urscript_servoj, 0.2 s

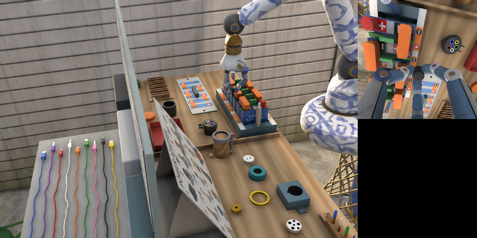R joints 17 18 5 106 -1 57 6, 476 -98 153, 0 0 -100, 95 -32 0, 16, tips 0 -14 146, 15 9 146, -14 8 146. Torso joints 532. Base. Camera 857 1107 838, -12 -83 -54, -98 17 -5
servoj([0.3048, 0.3069, 0.0832, 1.8462, -0.0239, 0.9874, 0.1092])
rq_move(226)
set_thumb([0.000, -0.014, 0.146])
set_index([0.015, 0.009, 0.146])
set_middle([-0.014, 0.008, 0.146])
set_torso([0.532])
set_base([0.000, 0.000, 0.0000])

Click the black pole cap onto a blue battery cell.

servoj([0.4352, 0.2869, 0.1141, 1.8499, -0.0314, 1.0073, -0.3536])
rq_move(253)
set_thumb([0.000, -0.003, 0.140])
set_index([0.001, 0.000, 0.138])
set_middle([0.001, -0.001, 0.138])
